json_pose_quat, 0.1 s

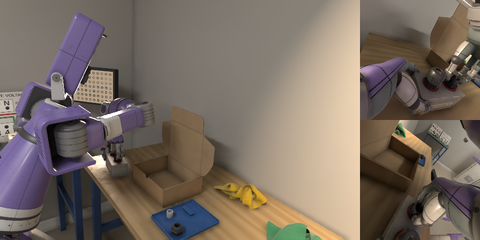R 347 81 95, -1 0 -100, -22 -98 0, 35, tips 15 22 124, 24 72 126, 6 71 125, -10 40 66. L 365 168 46, -17 -82 -54, -98 21 0, 70, tips 15 -5 125, 24 -90 126, 6 -90 125, -10 -43 55. Base. Camera -155 -968 626, 61 74 -29, 78 -62 6
{"right": {"position": [0.347, 0.081, 0.095], "rotation": [0.001, -0.994, 0.110, 0.003], "gripper": 0.035, "thumb": [0.015, 0.022, 0.124], "index": [0.024, 0.072, 0.126], "middle": [0.006, 0.071, 0.125], "ring": [-0.010, 0.040, 0.066]}, "left": {"position": [0.365, 0.168, 0.046], "rotation": [0.371, 0.552, -0.682, 0.303], "gripper": 0.070, "thumb": [0.015, -0.005, 0.125], "index": [0.024, -0.090, 0.126], "middle": [0.006, -0.090, 0.125], "ring": [-0.010, -0.043, 0.055]}, "base": [0.000, 0.000, 0.000]}

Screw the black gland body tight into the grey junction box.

{"right": {"position": [0.347, 0.080, 0.095], "rotation": [0.001, -0.990, -0.143, 0.000], "gripper": 0.034, "index": [0.024, 0.071, 0.126], "ring": [-0.010, 0.040, 0.065]}, "left": {"gripper": 0.056, "thumb": [0.017, -0.036, 0.121], "index": [0.023, -0.075, 0.126], "middle": [0.006, -0.073, 0.123]}}
